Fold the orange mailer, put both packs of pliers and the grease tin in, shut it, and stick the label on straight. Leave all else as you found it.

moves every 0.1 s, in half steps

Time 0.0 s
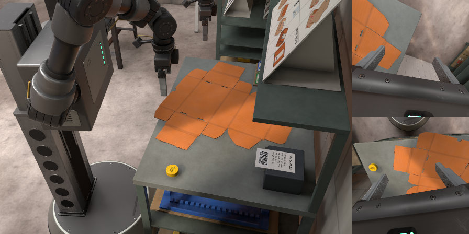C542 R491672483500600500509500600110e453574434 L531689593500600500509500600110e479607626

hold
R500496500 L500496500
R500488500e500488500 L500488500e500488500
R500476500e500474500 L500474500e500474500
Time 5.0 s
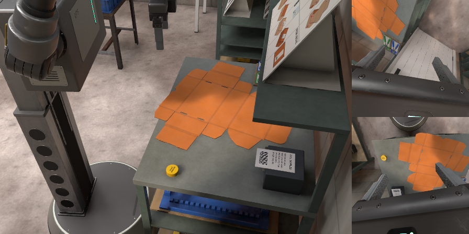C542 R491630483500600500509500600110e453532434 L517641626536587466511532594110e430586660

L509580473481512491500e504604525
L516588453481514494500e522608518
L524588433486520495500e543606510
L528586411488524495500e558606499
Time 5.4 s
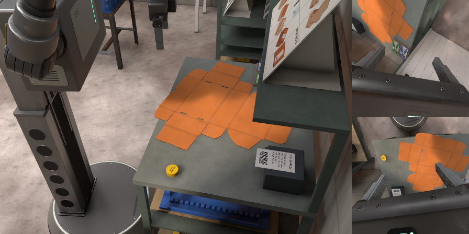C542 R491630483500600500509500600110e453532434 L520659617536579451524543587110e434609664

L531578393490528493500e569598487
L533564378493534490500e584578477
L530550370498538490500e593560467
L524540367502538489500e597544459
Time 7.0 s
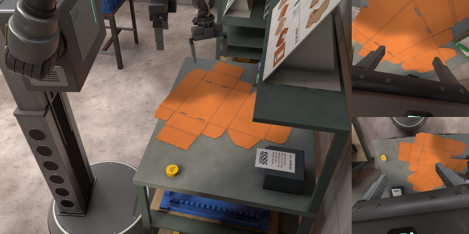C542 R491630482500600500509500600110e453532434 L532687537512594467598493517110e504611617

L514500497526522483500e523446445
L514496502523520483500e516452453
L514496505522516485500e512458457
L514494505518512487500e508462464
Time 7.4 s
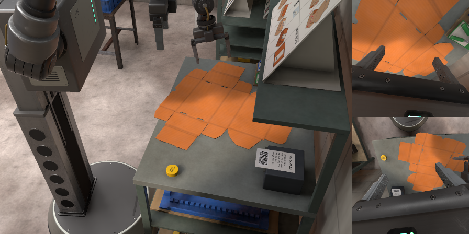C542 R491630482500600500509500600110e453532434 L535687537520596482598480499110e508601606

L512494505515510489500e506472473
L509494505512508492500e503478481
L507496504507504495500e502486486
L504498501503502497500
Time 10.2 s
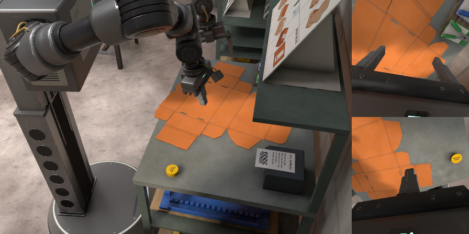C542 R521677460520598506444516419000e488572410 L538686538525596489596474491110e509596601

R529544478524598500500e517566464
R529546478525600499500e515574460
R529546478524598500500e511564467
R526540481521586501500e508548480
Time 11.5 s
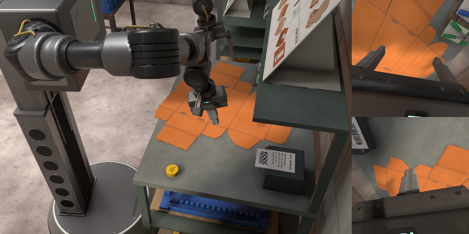C542 R530690454527596506404526509000e492591401 L538686538525596489596474491110e509596601

B500500485
B500500474
L501500496 B500500464
R498500496 L500500494 B500500455
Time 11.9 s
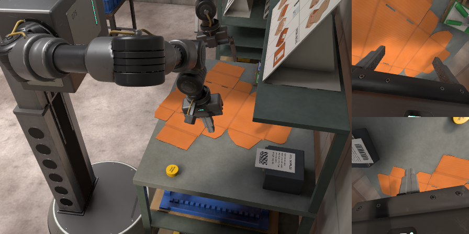C542 R525690442527596504405526517000e484591395 L540686526524596486595474483110e515596593

B500500446
B500500439
R499500499 B500500432
L500498497 B500500428
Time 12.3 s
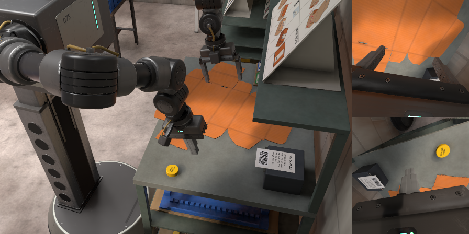C542 R510690419527596499410526535000e462591381 L541686498521596482590474465110e529596570

B500500424
B500500422
B500500421
R499498501 L499500501 B500500419
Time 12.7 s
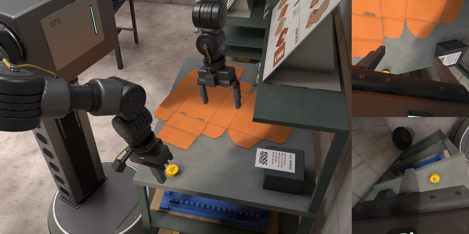C542 R485691395526596492421526555000e430591369 L534686464516596478579474445110e540596538

B500500423
B500500427
B500500432
B500500436
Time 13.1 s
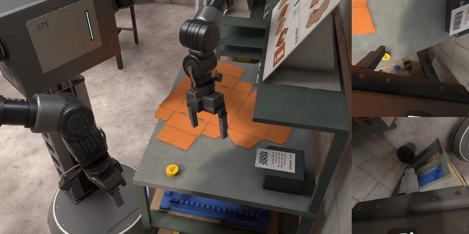C542 R459690378524596487435526571000e398591365 L522686435511596475565474429110e543596505

B500500444
B500500451
R501500501 B500500460
L503500503 B500500471
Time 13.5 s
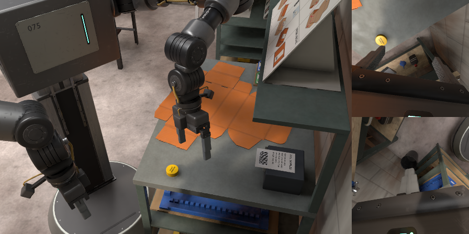C542 R440691371522596484445526580000e377591367 L510686419507596474555474421110e541596483

B500500481
R503498503 B500500491
R504500501 L502500504 B495500498
B484500501
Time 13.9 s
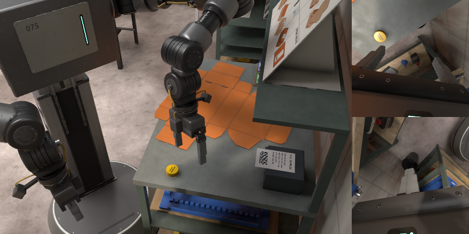C542 R437691371521596483447526581000e372591368 L508686417506596474553474419110e540596479

R499498504 B470500501
B458500500
B449500500
B442500500
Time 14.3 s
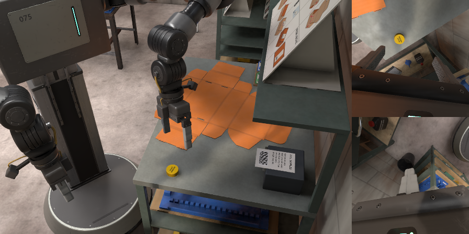C542 R426690388521596483447526581000e363591382 L497686434507596473553474419110e531596493

B438500501
B438500500
B441500500
B446500500
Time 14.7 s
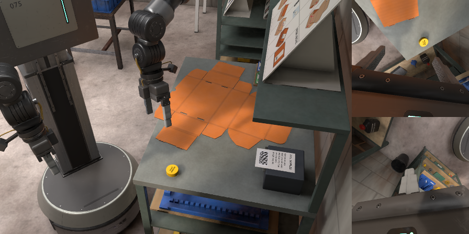C542 R412690410521596483447526581000e348591405 L483686457507596473553474419110e516596516

B455500500
B466500500
B479500500
B491500501
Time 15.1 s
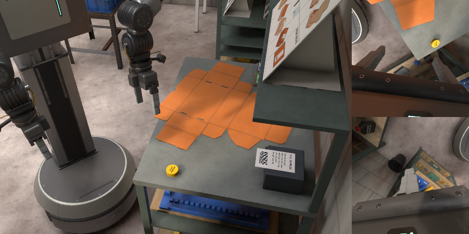C542 R404690421522596483447526581000e340591418 L476685468507596473553474419110e508596528

B499500507
B501500518
B501500530
L503498506 B500500542
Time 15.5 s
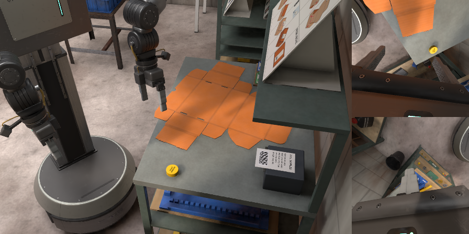C542 R414691423523596485442526577000e347592417 L482686474509596474558474423110e509596536

R503496506 B500500552
L502500504 B500500559
B500500567
R501502499 L500500500 B500500572
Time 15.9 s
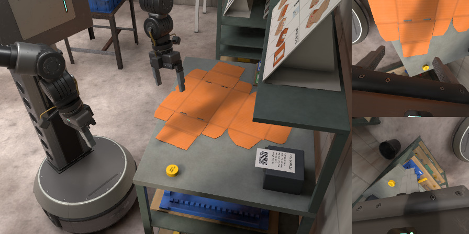C542 R438691435525596489429526565000e372591416 L495686498513596476572474435110e510596562

R501500501 L500498503 B500500576
B500500577
B500500578
B500500575
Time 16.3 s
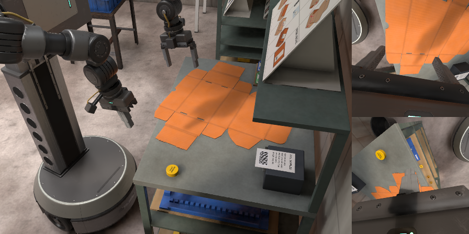C542 R465690456527596495416526547000e405592421 L506686530518596480585474453110e506596595

B500500570
B500500565
B500500557
L499500499 B500500547
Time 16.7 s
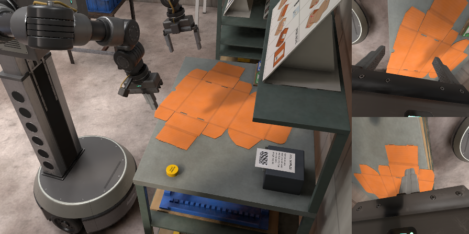C542 R482690476527596500408526530000e431592432 L508686557522596483592474470110e495596622

R497500497 B500500537
L498500496 B500500526
B500500513
R498500496 L500498494
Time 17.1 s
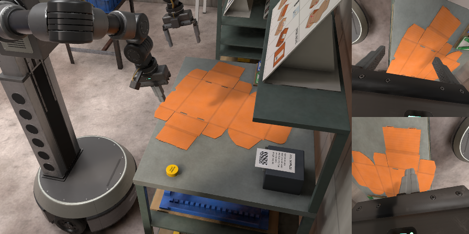C542 R487690484527596502406526524000e441592438 L508686566523596485594474476110e490596633

hold
hold
hold
L500500503
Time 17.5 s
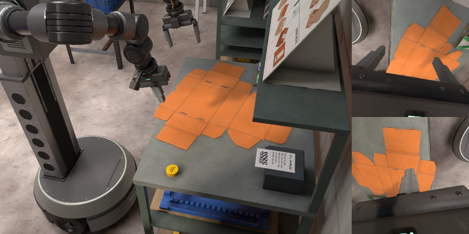C542 R487691483527596502407526524000e441592437 L508685565523596485594474476110e490596632

hold
hold
hold
R510508493500502500500 L520510496500502497460
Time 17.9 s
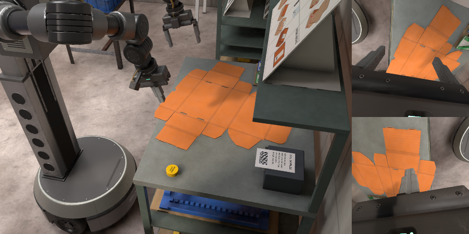C542 R487691483527596502407526524000e440592437 L508686565523596485593474476110e490596632

R522518485497506500500 L545522493501504496460
R534528477497510500500 L572534490500508494460
R546536471496512499500 L591542486500510492460
R550540470496512499500 L598548485501510490460e509536470
